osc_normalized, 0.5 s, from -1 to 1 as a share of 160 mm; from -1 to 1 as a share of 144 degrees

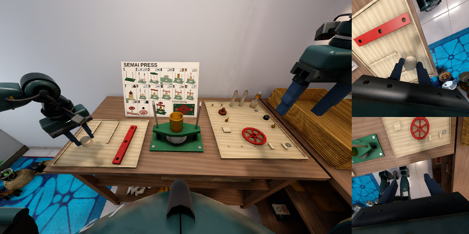R 327 -272 304, 0 -1 -100, 0 -100 1, 70. L 373 350 115, 1 1 -100, -78 62 0, 35. Base. Head 2 42. Camera 113 2 465, 74 2 -67, 3 -100 0

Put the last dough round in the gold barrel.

[0.000, 0.000, 0.000, 0.000, 0.000, 0.000, -0.27, -0.018, -0.746, 0.417, -0.003, 0.002, -0.078, 0.39, 0.000, 0.000, 0.000, 0.000, 0.000]
